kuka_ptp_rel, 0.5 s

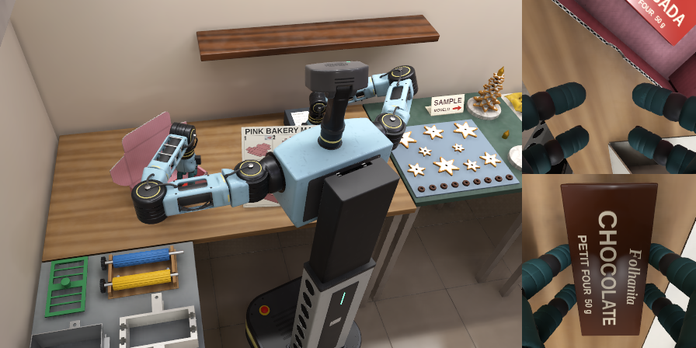R joints 96 54 -118 116 -98 67 76, 409 -209 53, 1 0 -100, -97 23 -1, 50, tips 19 -32 131, 19 34 131, -19 34 131, -19 -32 131. L joints 87 85 -93 126 -94 85 11, 370 327 135, -1 0 -100, 87 -50 0, 28, tips 19 22 109, 19 -22 109, -19 -22 109, -19 22 109. Torso joints 750. Base. Camera -695 632 1351, 59 -33 -73, -46 -89 3

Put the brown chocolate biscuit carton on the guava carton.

R: PTP_REL {A1 3.08, A2 -0.77, A3 3.91, A4 -2.45, A5 5.54, A6 5.32, A7 -2.88}
R: GRIP(34.8)
L: GRIP(28.0)
